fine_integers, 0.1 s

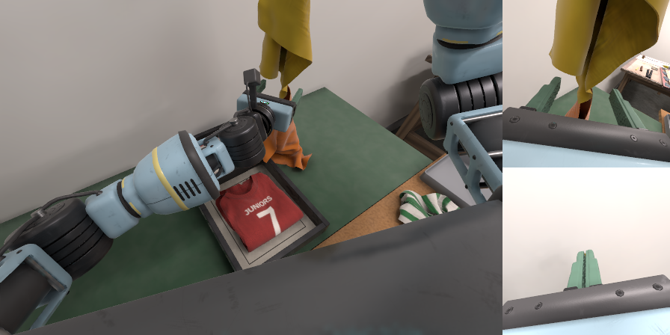R 581 -220 1438, 94 31 -11, 31 -95 -1, 2. L 572 -208 1083, 78 -62 -10, -63 -78 0, 80. Base. Head -15 52. Camera 131 -19 1398, 59 -16 -79, -26 -97 0
58100,-22024,143819,-21706,-3400,-19351,191,57222,-20846,108308,19288,-6838,17519,7958,0,0,0,-2625,9091

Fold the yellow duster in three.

58054,-22375,143538,-21706,-3399,-19348,34,56024,-19908,109521,19422,-6844,17447,7958,3,-3,0,-2630,9088
